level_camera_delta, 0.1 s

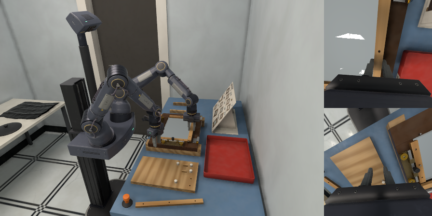R -72 765 1054, 1 100 -1, 56 0 83, 31. L 166 810 1267, 0 100 0, 97 0 -23, 23. Base. Camera 907, -2 45 89, 100 5 0

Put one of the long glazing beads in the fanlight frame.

R500500500500500500500 L500506500500500500488 B500500500
